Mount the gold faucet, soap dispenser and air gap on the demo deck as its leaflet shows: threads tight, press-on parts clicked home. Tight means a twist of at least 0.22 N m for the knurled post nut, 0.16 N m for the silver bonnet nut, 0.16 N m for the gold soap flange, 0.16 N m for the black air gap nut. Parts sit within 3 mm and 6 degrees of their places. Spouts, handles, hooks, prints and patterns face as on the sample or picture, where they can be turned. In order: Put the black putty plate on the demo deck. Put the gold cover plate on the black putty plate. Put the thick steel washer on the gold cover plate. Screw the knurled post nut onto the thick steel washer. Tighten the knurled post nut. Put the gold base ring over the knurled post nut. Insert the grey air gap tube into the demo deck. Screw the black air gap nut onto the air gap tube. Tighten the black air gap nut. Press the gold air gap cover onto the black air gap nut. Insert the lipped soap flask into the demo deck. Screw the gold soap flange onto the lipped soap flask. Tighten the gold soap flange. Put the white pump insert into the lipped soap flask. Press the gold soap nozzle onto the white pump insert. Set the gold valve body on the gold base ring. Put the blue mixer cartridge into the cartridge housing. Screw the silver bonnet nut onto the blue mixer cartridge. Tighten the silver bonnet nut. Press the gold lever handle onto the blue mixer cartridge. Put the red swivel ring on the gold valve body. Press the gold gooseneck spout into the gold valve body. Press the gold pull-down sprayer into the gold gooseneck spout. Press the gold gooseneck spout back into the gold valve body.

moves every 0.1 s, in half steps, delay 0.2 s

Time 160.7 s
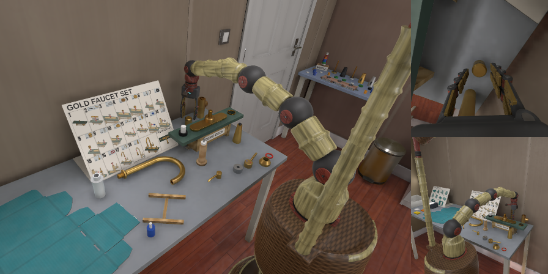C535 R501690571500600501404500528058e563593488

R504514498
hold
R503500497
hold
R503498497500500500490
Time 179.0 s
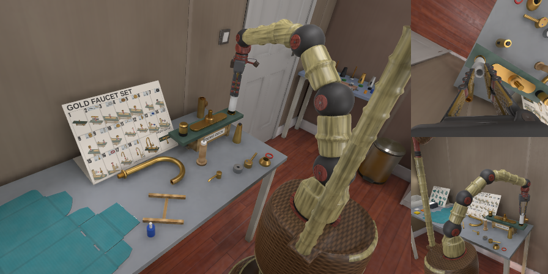C535 R561643568500600500475500403025e599548472

hold
hold
R497496495
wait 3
R498504496501500498500
R498510496503500497500
R497516495
R498516496
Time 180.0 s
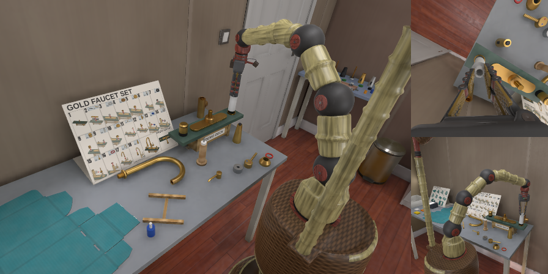C535 R561644568501600500475501403025e598549472

R501526496
R501538498
R500554497
R501554498
R500552497
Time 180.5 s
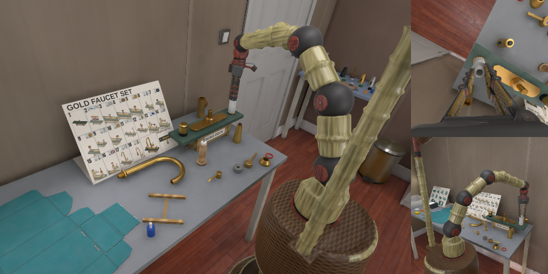C535 R560652568501600501475501403025e597551474

R500550497
R500546497
R500536497
R500522497
R498514499
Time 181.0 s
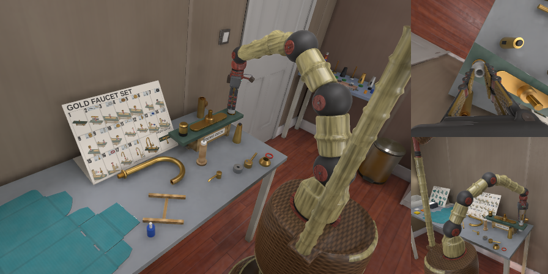C535 R560667568501600501476501403025e596555477

hold
hold
R500498497
hold
hold
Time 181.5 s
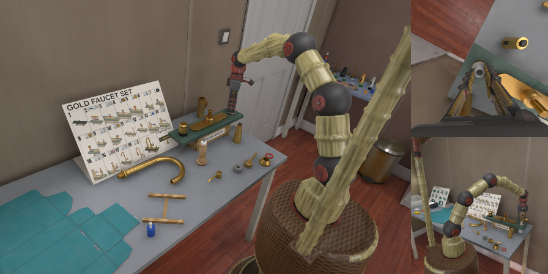C535 R560668568501600501476501403025e596556477

hold
R500496497
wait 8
R500496497500500500515
hold
hold
hold
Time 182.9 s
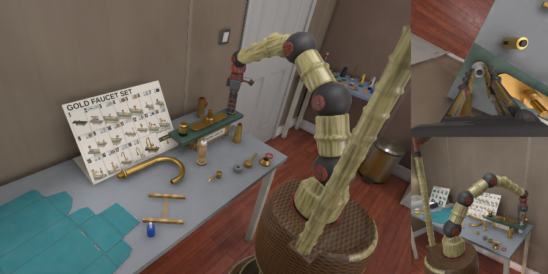C535 R560668568501600501476501403025e596556477

hold
hold
hold
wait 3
R500488497
R500478497500500500532
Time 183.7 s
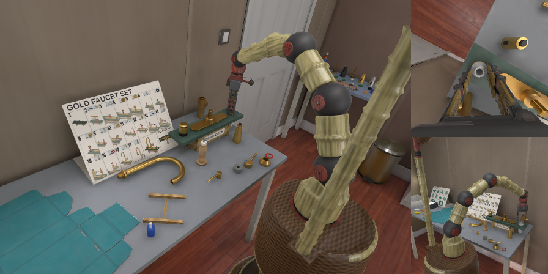C535 R560668568501600501476501403040e596555477

R501456493
R504442485500498500500
R514444470500496500500
R526464454500492500500
R539492434498488499500
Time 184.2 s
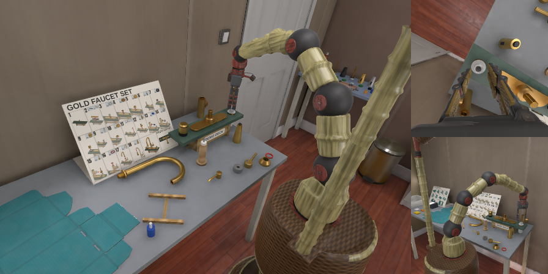C535 R561659565501600501477501403051e598550473

R548510417498486499500
R553522408498484499500
R553522408500484500500
R554524407497484500500
R554526407497484500500
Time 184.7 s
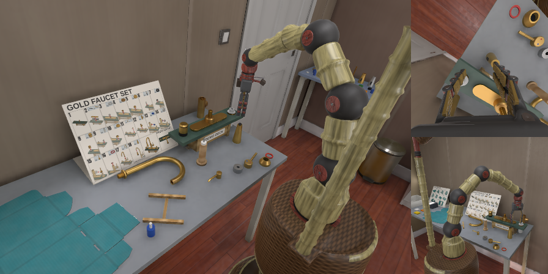C535 R573661545501600501489501401072e605540458

R554532410498482499500
R552538413498482499500
R550542414498484499500
R550544414498486499500
R553544414498484499500
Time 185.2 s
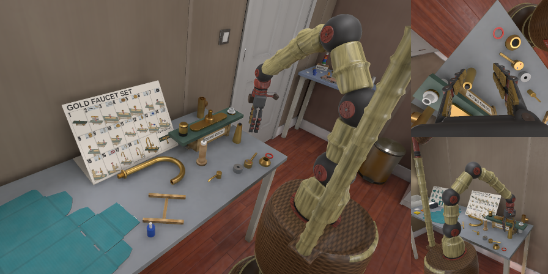C535 R587672520501600500506500400072e612535445

R552542416498484499500
R549540419500484500500
R544538425500486500500
R537534440500488500500
R527528455498490499500
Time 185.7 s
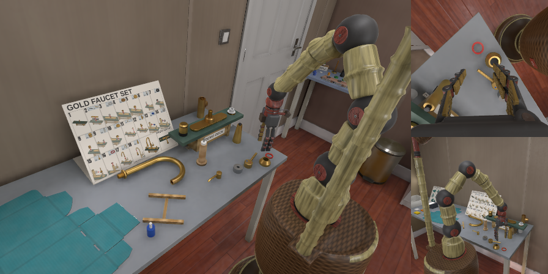C535 R598682501501600501518500402072e617533435

R520520470498494499500
R513512482
R506504492
hold
hold
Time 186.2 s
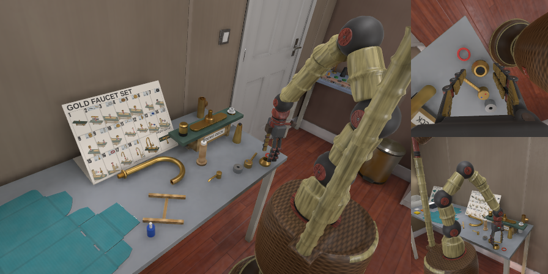C535 R602687494501600500523500403072e618534434

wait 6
R501498498
R503498500
hold
hold
hold
R495508496500498500500
